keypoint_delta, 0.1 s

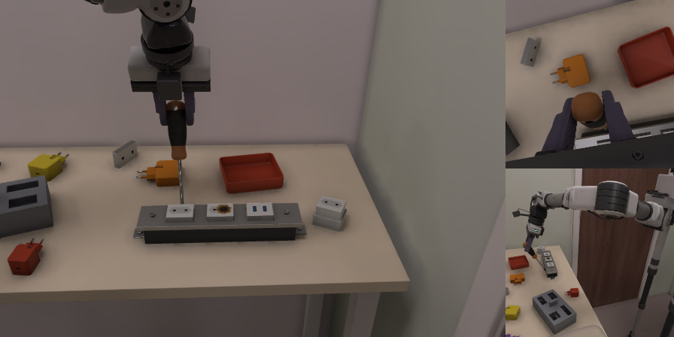R -114 323 674, -3 93 35, 100 1 6, 30. Base. Camera 474, 1 53 85, 100 -2 0

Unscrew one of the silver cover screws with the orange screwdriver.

R500484504510513456498513455 B500500500
